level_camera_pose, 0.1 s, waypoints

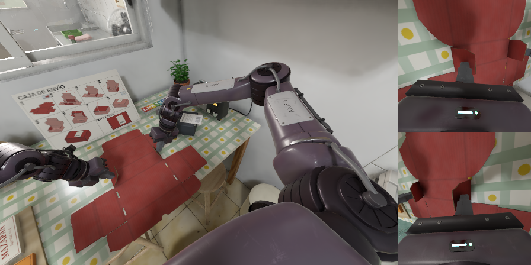R -184 537 417, -39 91 -15, 71 40 57, 0. L -351 538 282, 23 91 34, 84 -37 41, 0. Base. Camera 592, 0 72 70, 100 0 0
R454634354461591485571540557000 L412634320523591534584463541000 B500500500

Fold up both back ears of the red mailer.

R449641350453587482568548555000 L417641324528587541581455539000
